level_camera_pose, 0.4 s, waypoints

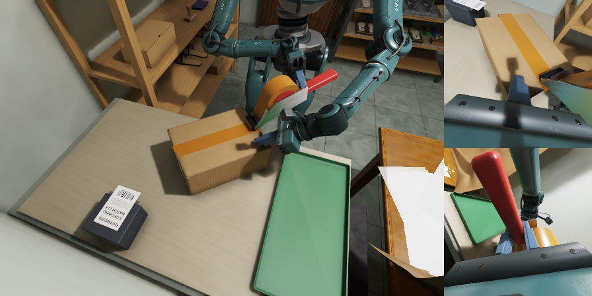R 247 452 543, 5 10 -99, -29 -95 -11, 22. L 105 531 406, -76 63 17, 22 0 98, 0. Base. Camera 682, -1 81 59, 100 1 0
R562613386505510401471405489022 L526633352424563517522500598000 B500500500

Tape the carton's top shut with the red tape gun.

R568614388506512401469406487000 L526636352426565517522499598001
